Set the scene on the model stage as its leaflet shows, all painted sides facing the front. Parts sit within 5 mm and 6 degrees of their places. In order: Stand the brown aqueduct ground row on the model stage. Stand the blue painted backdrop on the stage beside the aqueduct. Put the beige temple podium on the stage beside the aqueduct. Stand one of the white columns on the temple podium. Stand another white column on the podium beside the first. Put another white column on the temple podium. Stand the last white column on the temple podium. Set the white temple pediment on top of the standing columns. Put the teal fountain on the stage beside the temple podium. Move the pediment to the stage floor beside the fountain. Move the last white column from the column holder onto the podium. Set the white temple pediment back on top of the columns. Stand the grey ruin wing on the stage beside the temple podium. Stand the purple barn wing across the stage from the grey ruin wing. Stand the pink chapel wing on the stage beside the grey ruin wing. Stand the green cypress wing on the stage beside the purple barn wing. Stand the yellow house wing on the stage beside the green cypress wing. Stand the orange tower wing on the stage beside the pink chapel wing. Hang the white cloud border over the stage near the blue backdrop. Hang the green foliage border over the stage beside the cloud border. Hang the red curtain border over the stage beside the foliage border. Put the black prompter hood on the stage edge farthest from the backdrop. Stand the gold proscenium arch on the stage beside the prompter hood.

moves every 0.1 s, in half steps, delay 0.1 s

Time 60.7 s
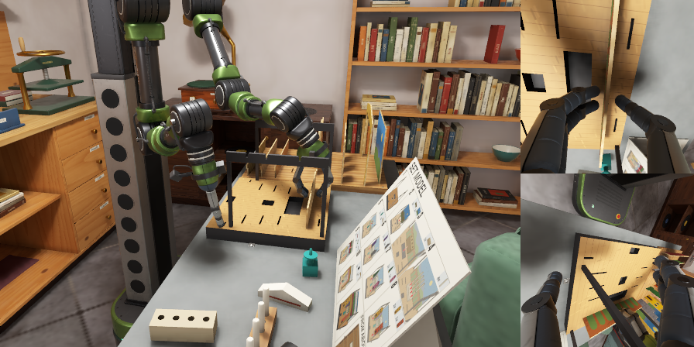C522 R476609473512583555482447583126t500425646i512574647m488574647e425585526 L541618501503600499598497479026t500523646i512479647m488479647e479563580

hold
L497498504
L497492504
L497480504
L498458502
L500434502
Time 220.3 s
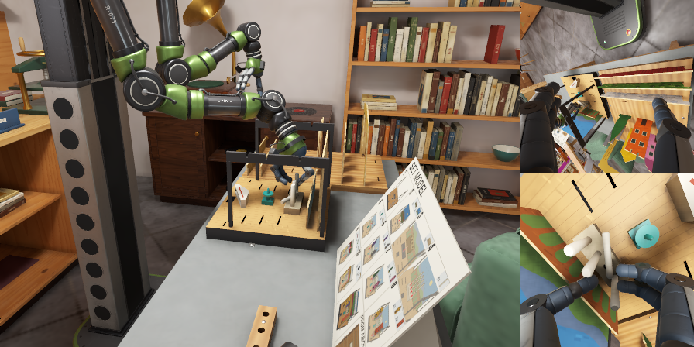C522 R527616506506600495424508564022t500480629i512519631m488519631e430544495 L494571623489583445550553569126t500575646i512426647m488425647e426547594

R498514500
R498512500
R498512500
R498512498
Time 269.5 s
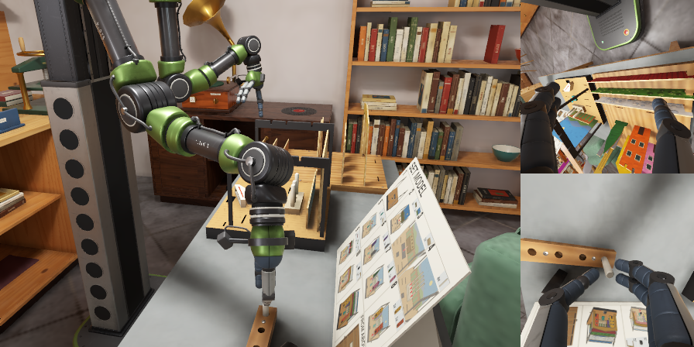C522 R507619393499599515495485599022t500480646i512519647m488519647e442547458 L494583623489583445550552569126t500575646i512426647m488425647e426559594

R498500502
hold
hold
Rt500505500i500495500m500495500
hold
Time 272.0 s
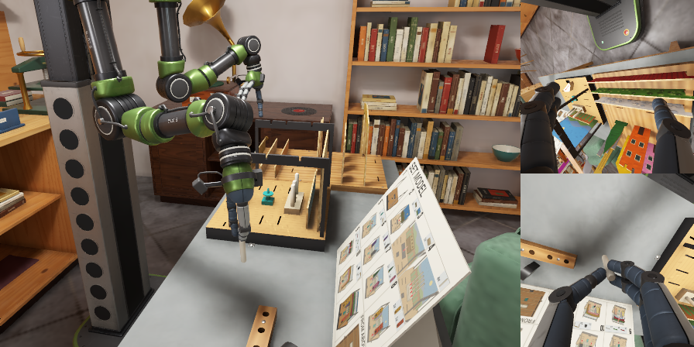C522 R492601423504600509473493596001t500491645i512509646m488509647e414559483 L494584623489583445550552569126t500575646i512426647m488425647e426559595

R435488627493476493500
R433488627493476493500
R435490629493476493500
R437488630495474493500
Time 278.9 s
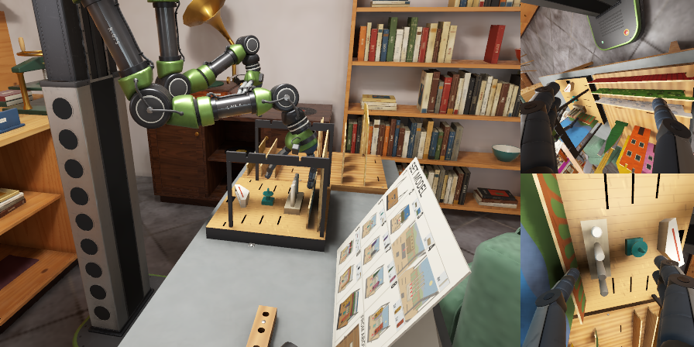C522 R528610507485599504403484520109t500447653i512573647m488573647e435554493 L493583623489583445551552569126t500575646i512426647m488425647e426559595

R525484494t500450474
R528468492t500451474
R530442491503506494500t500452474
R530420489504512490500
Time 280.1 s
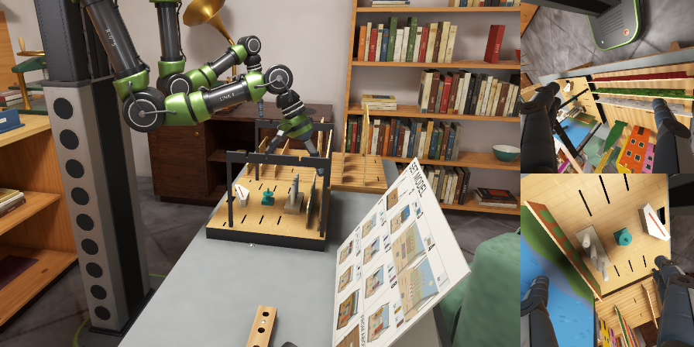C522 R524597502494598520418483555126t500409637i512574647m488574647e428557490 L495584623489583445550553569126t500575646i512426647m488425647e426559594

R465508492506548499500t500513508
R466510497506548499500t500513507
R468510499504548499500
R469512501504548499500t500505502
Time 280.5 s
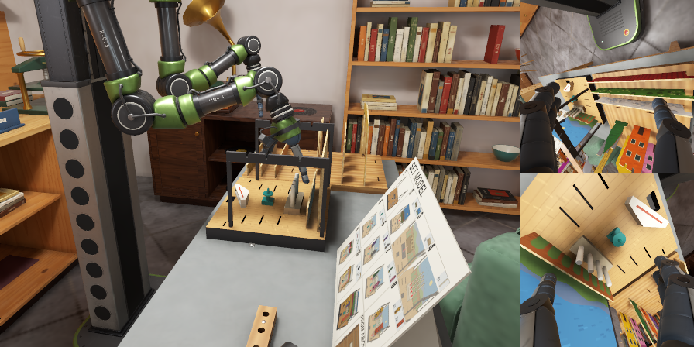C522 R519599501501597525437481575126t500422644i512574647m488574647e422558490 L494583623489583445550552569126t500575646i512426647m488425647e426559594

R471512503504548499500
R471512505504548501500
R470510507504548501500
R468510509504546499500
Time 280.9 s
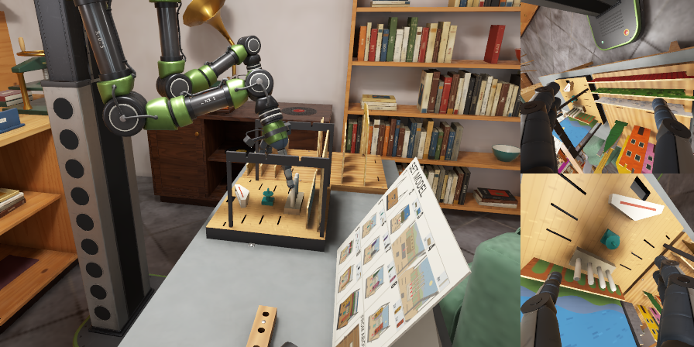C522 R514601501509596526461479590126t500425645i512574647m488574647e418558489 L494584623489583445550553569126t500575646i512426647m488425647e426559594

R470512509506546499500
R470514509506546499500
R470514509508548499500
R470512509508548499500
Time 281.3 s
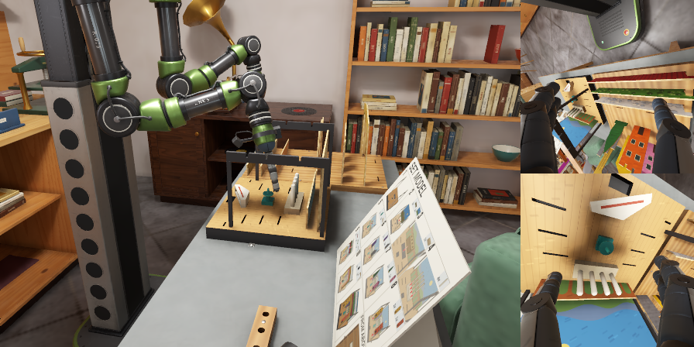C522 R509603503517595526487476596126t500425645i512574647m488574647e413559489 L494583623489583445550553569126t500575646i512426647m488425647e426559594

R470512509510548500500
R470514509510546500500
R472514510512546500500
R472514508512546500500
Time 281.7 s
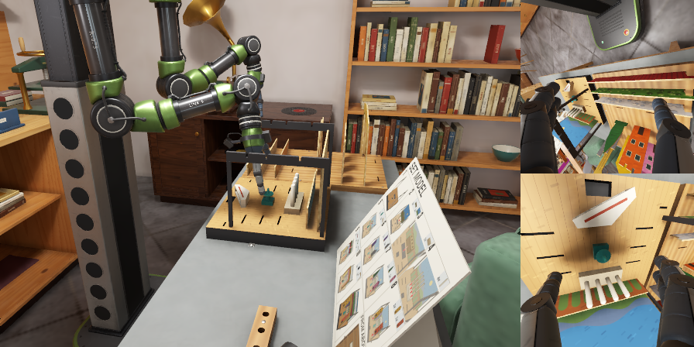C522 R505606505526593525515471594126t500425645i512574647m488574647e409559488 L494584623489583445550553569126t500575646i512426647m488425647e426559595

R472514508514546500500
R472514508514546500500
R472514510514546500500
R472514510514544500500
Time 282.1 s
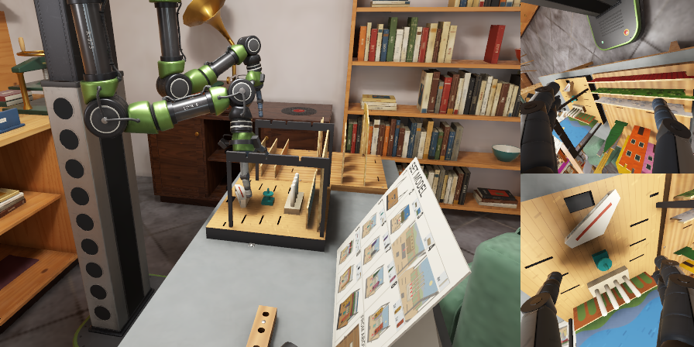C522 R501608506533591524540464584126t500425645i512574647m488574647e406559487 L494584623489583445550553569126t500575646i512426647m488425647e426559595

R474512508516544501500
R476512508516544501500
R476512508518546503500
R476512508518546503500
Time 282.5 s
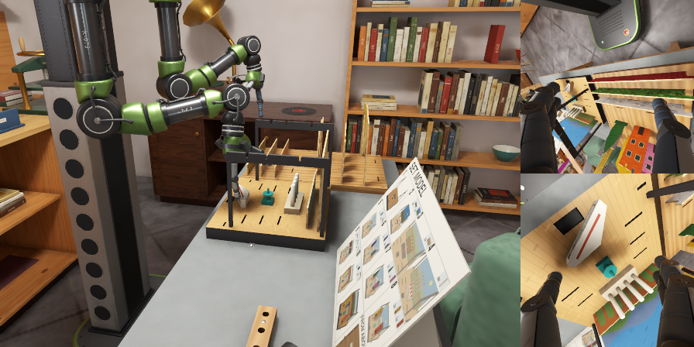C522 R497611508539589523561457567126t500425645i512574647m488574647e402559487 L494583623489583445550553569126t500575646i512426647m488425647e426559595

R478512509517544505500
R478510509517544505500
R480510509517544505500
R480508509517544507500
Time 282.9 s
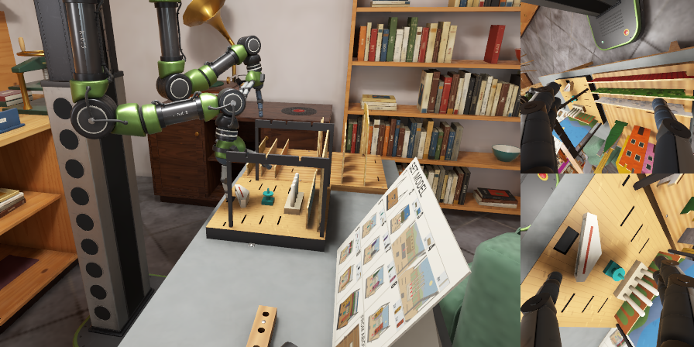C522 R493613510542588521577453543126t500425645i512574647m488574647e399559486 L494584623489583445550553569126t500575646i512426647m488425647e426559595

R482508509517544507500
R482508509517544509500
R483508507517544509500
R485506508517544511500
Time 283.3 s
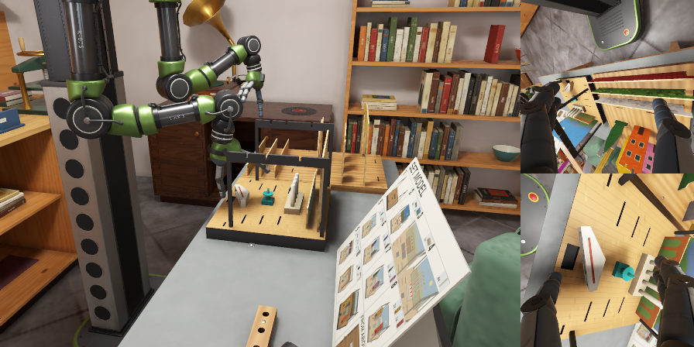C522 R491614511544588518587453516126t500425645i512574647m488574647e397559486 L494584623489583445550552569126t500575646i512426647m488425647e426559595

R487504508516544513500
R487502508516542515500
R489502506514542514500
R491502507514542516500
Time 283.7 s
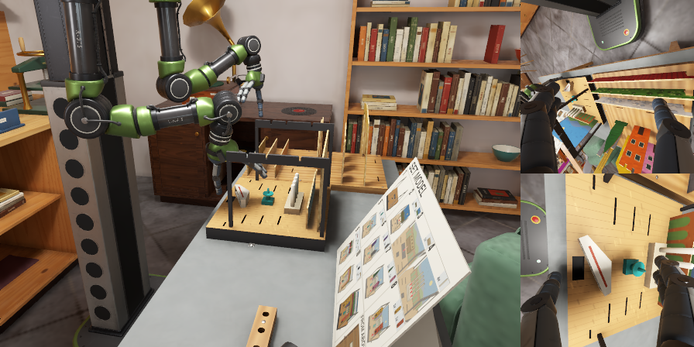C522 R488615513541590515591460489126t500425645i512574647m488574647e397559486 L494584623489583445550552569126t500575646i512426647m488425647e426559595

R493502505512544516500
R493502505511544518500
R493502503509542520500
R493500503507542521500
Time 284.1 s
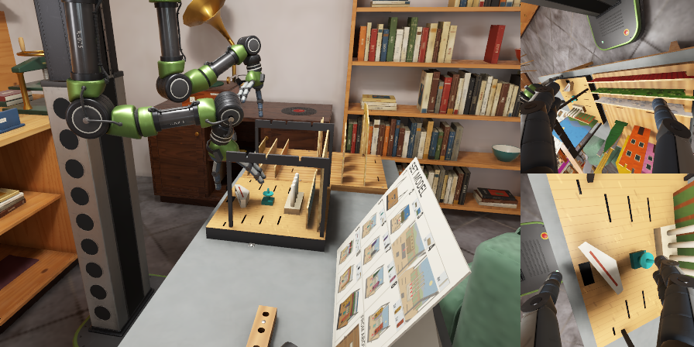C522 R487616513535593511588471463126t500425645i512574647m488574647e398559486 L494584623489583445550552569126t500575646i512426647m488425647e426559595

R495500503507542521500
R499498504504542523500
R502500502504540523500
R502500500502540525500
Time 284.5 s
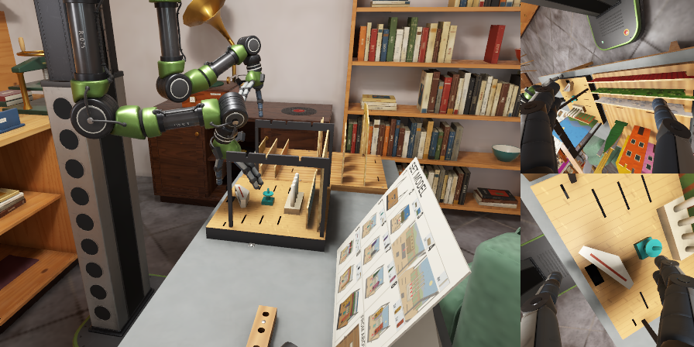C522 R487616514525597506579484441126t500425645i512574647m488574647e402559487 L494584623489583445550552569126t500575646i512426647m488425647e426559595

R504500501502540525500
R506500501500540526500
R506500501498540528500
R508500499496538528500
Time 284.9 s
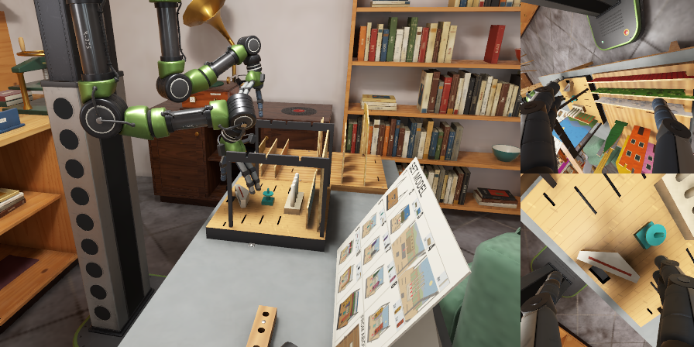C522 R488616514511599503564495423126t500425645i512574647m488574647e408559488 L494584623489583445550552569126t500575646i512426647m488425647e426559595

R511500498494538527500
R511500498493538529500
R512500498491536529500
R512500498489536529500
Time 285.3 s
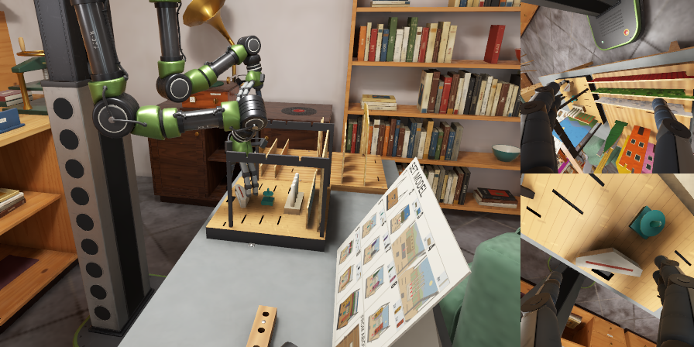C522 R489617514493600498545502411126t500425645i512574647m488574647e416559489 L494584623489583445550552569126t500575646i512426647m488425647e426559595

R512500498490532525500
R511498498491526521500
R506498499494520515500
R504498499494514509500
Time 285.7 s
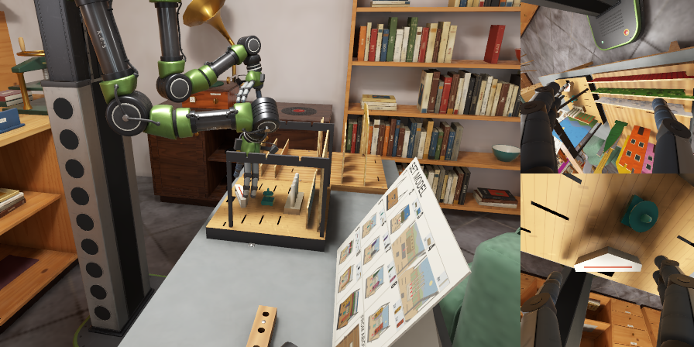C522 R491617513478597495527501404126t500425645i512574647m488574647e423558489 L494584623489583445550552569126t500575646i512426647m488425647e426559594

hold
hold
hold
R494508499500500502500
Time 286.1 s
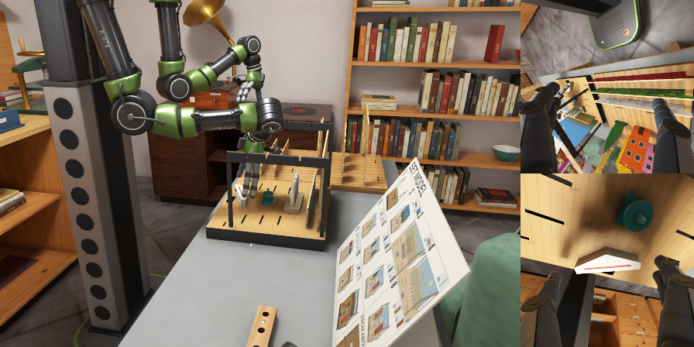C522 R492616513475597495523500403126t500425645i512574647m488574647e424557490 L494584623489583445550552569126t500575646i512426647m488425647e426559594

R492518499
R490524498
R488524496
R488524496498500500500
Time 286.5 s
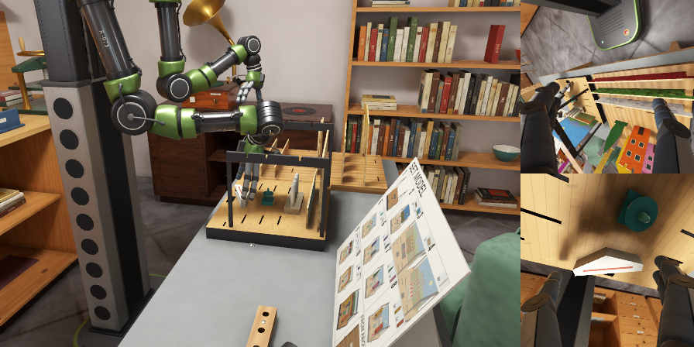C522 R491619513474596494523500403126t500425645i512574647m488574647e424558490 L494584623489583445550553569126t500575646i512426647m488425647e426559594

R488524496498500502500
R490524498
R490522498
R492516499
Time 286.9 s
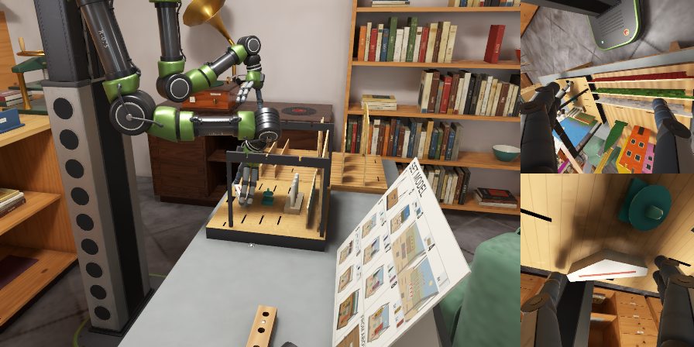C522 R489624513473596493523500403126t500425645i512574647m488574647e423558490 L494583623489583445550552569126t500575646i512426647m488425647e426559594

hold
hold
hold
Rt500504500i500496500m500496500
Rt500512500i500488500m500488500
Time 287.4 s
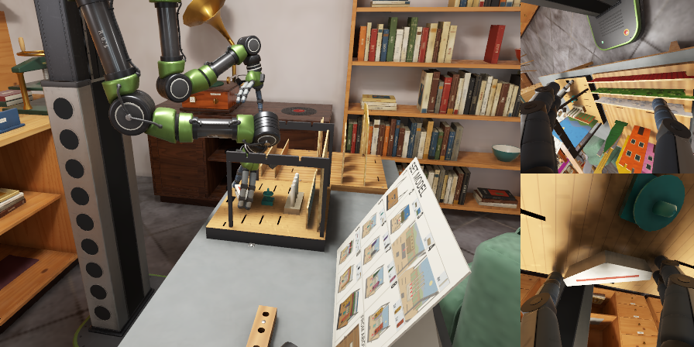C522 R488625513473596493523500403126t500425645i512573647m488574647e423558490 L494584623489583445550552569126t500575646i512426647m488425647e426559594

Rt500512500
Rt500511499i500490499m500490499
Rt500501500i500501500m500501500
Rt500505502i500496502m500497501
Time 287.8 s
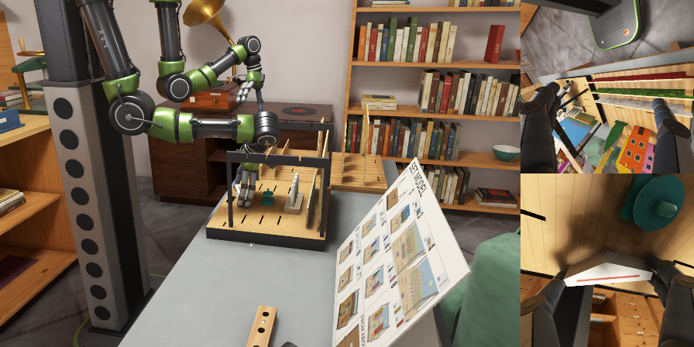C522 R488625513473596493523500403108t500437645i512563646m488561647e423558490 L494584623489583445550553569126t500575646i512426647m488425647e426559594

Rt500512503i500490502m500492502
Rt500515502i500486502m500488502
Rt500514502
R498496500t500515501i500485501m500488501
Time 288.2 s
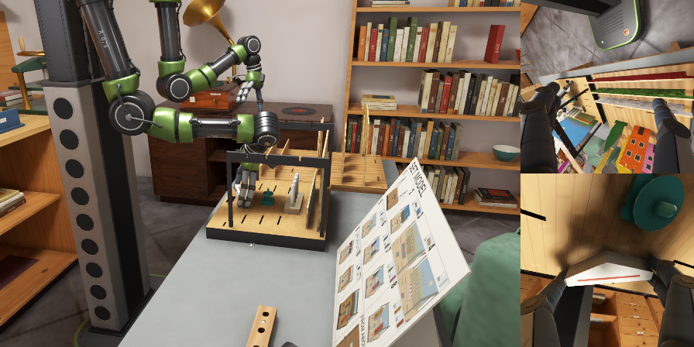C522 R488625513473596493523500403106t500439646i512562647m488561647e423558490 L494584623489583445550553569126t500575646i512426647m488425647e426559594

R498490500
R498484500i500485502
R498478500
R498474500
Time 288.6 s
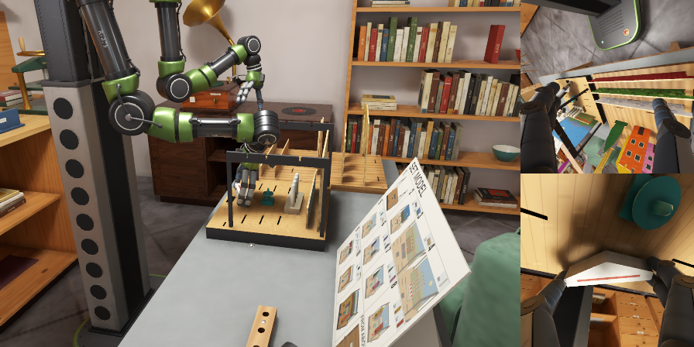C522 R489624513473596493523500403105t500439646i512562647m488560647e422558489 L494584623489583445550553569126t500575646i512426647m488425647e426559594

R498468500
R498468498
R498470498
R498480498
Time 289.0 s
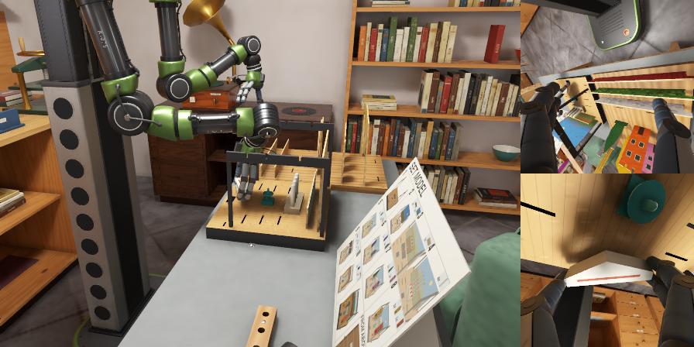C522 R489619513473596493523500403105t500439646i512562647m488560647e422558489 L494584623489583445550553569126t500575646i512426647m488425647e426559594

R498488500
hold
hold
hold
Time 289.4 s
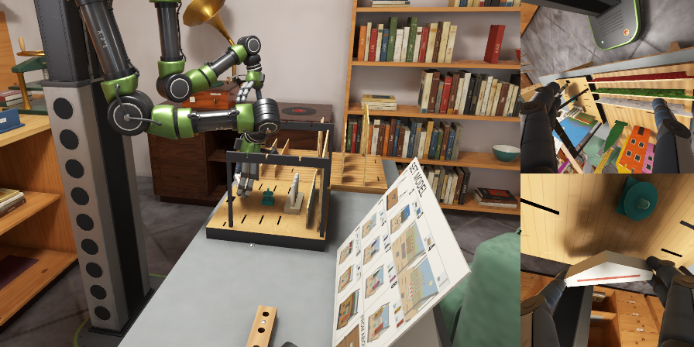C522 R489617513473596493523500403105t500439646i512562647m488560647e422558489 L494584623489583445550553569126t500575646i512426647m488425647e426559594

R502498498499502496500
R507494497498502489500
R515490494495504479500
R521486493495506471500
R528482492494508463500
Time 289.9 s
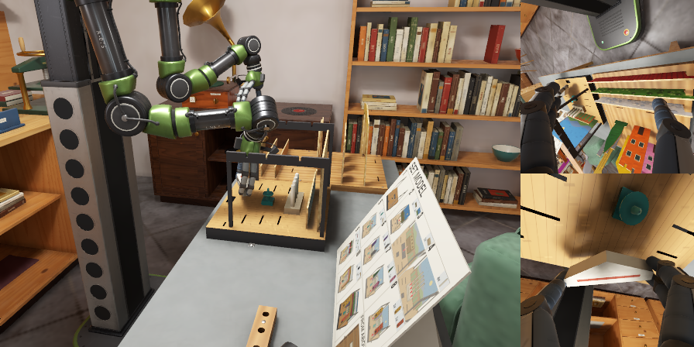C522 R491616512482598492520495402105t500439646i512562647m488560647e419558489 L494584623489583445550553569126t500575646i512426647m488425647e426559594

R532480493495510457500
R532480491493510454500
R532480491495510455500
R534480489495510455500
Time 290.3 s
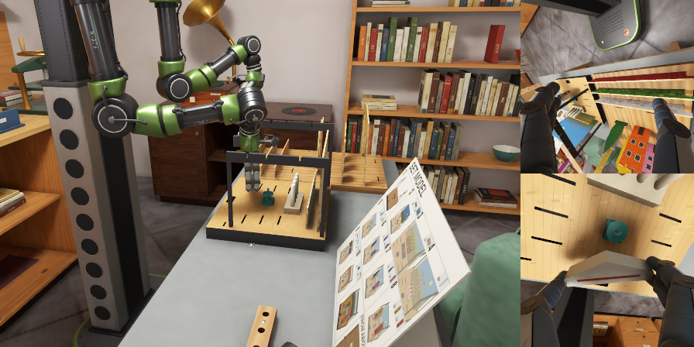C522 R498612511507599488512488402105t500439646i512562647m488560647e410559488 L494584623489583445550553569126t500575646i512426647m488425647e426559594

R534482491495508455500
R534482491495508453500
R534482491497508453500
R534482489499510453500
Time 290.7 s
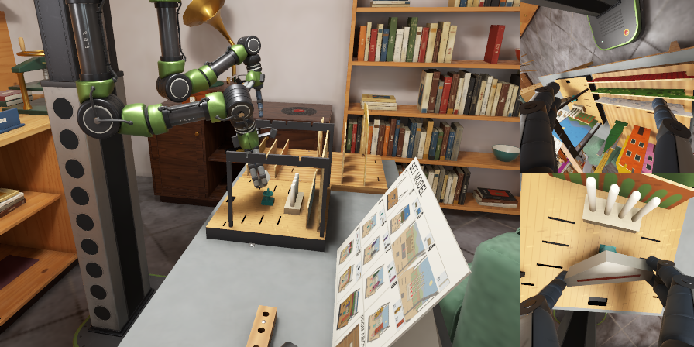C522 R505609509533593485503483402105t500439646i512562647m488560647e402559487 L494584623489583445550553569126t500575646i512426647m488425647e426559595

R534482491499508453500
R532484491499508453500
R534484491499508453500
R534482491499508453500
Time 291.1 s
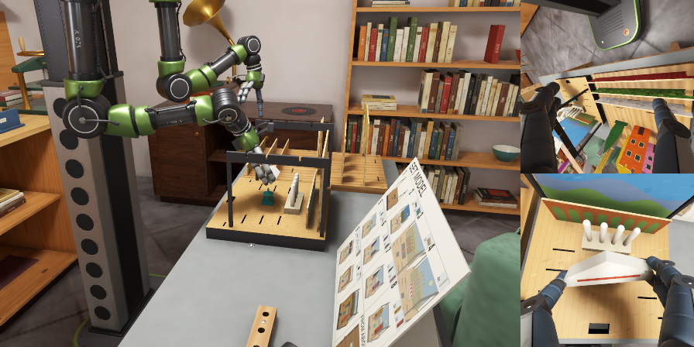C522 R511606508556581482493483402105t500439646i512562647m488560647e394558486 L494584623489583445550553569126t500575646i512426647m488425647e426559595

R534484491502506452500
R532484491502506452500
R532488491504506452500
R532488491504504452500
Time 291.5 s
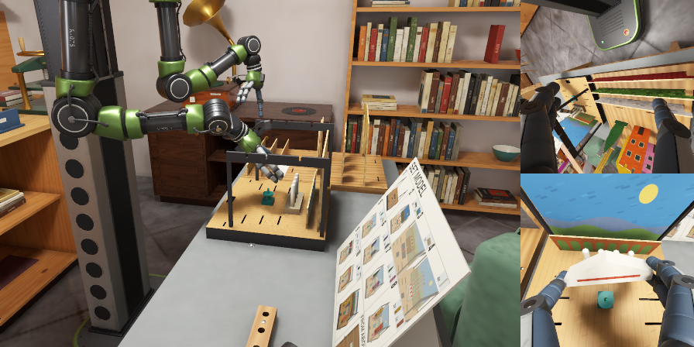C522 R518603506575563481485487402105t500439646i512562647m488560647e389558484 L494583623489583445550552569126t500575646i512426647m488425647e426559595

R530490493503504454500
R530490493503504454500
R528492492503504454500
R524498492503502458500
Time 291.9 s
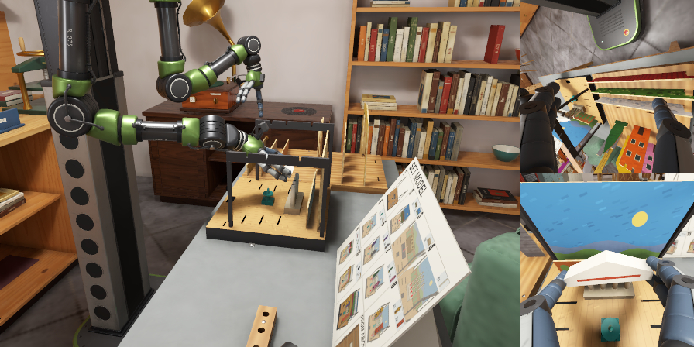C522 R524601505589541480481494402105t500439646i512562647m488560647e388557484 L494583623489583445550552569126t500575646i512426647m488425647e426559595

R518502491502502464500
R511508494502502472500
R505512497501502480500
R500520498500502488500
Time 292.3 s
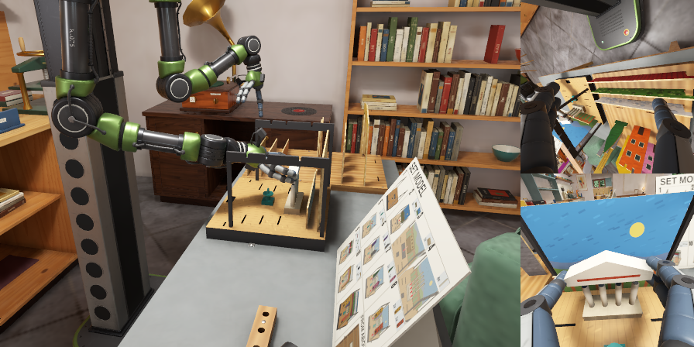C522 R527602504595525479479499402105t500439646i512562647m488560647e391558485 L494584623489583445550552569126t500575646i512426647m488425647e426559595

R498524500
R498518500501500496500t500516502m500491501
hold
hold
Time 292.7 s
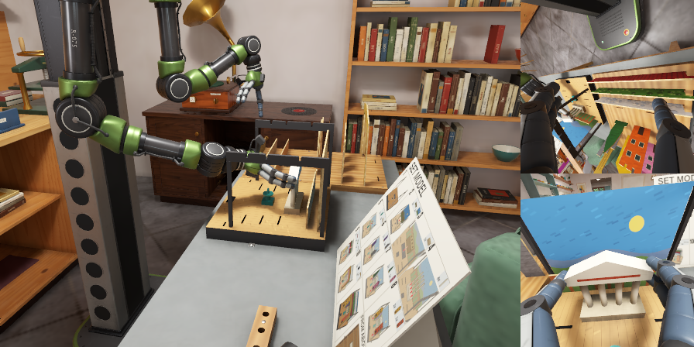C522 R527606504595522479478500402105t500439646i512562647m488560647e392558485 L494584623489583445550552569126t500575646i512426647m488425647e426559595

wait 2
R498500500
R498502500
R500504500500498500500
R500504500
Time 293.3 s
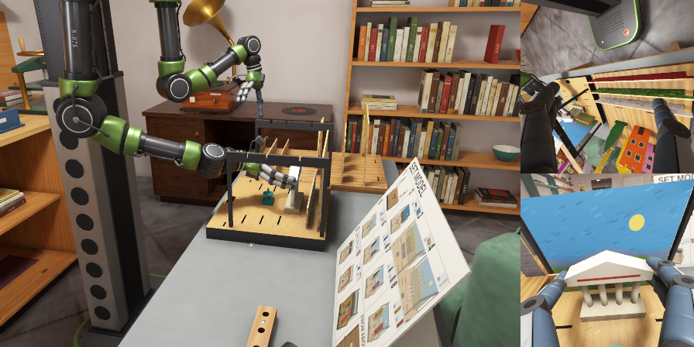C522 R527606504595522479479500402105t500439646i512562647m488560647e393558485 L494584623489583445550552569126t500575646i512426647m488425647e426559595

R498506498
R498506500
R498506500
R498504500
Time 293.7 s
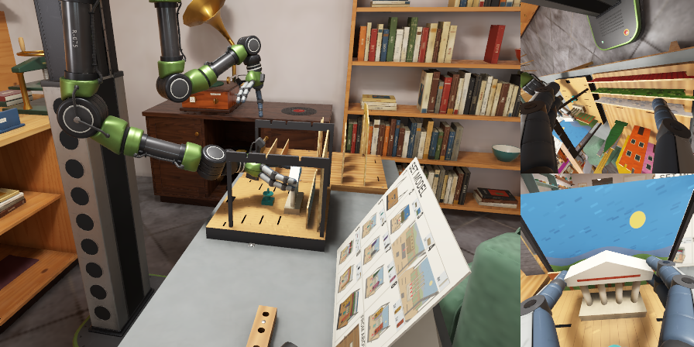C522 R527607504595522480479500402105t500439646i512562647m488560647e393558485 L494584623489583445550552569126t500575646i512426647m488425647e426559595

R498504500
R498504500
R498506500
hold
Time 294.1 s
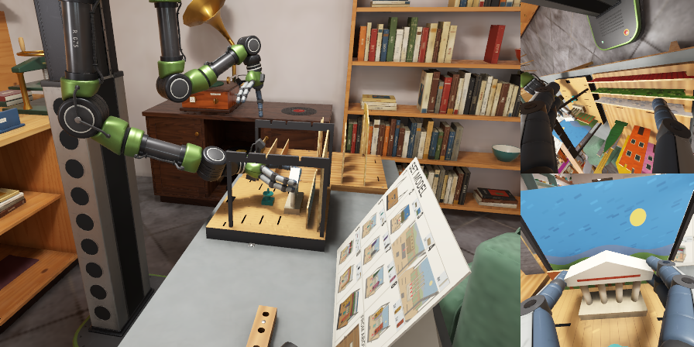C522 R527608504595522480479500402105t500439646i512562647m488560647e394558486 L494584623489583445550552569126t500575646i512426647m488425647e426559595

R498504500
hold
hold
hold
Rt500508501i500491501m500495501 L506496485500504498500t500492500i500507500m500508500
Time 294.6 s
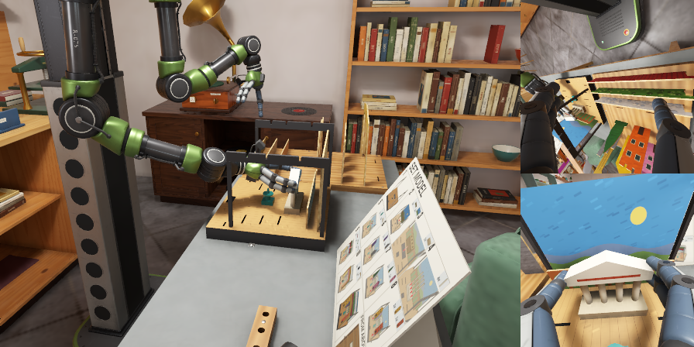C522 R527609504595522480479500402105t500439646i512562647m488560647e394558486 L494583623489583445550552569126t500575646i512426647m488425647e426559595

Rt500501500i500499500m500499500 L517492468503510494500t500488500i500512500m500513500
R498498498t500499500i500501500m500501500 L532486440506518489500i500511500
Rt500498500i500503500m500503500 L545480420508524485500t500490499i500511499m500510499
Rt500497500i500504500m500504500 L557476400509530483500t500490499i500511499m500511499
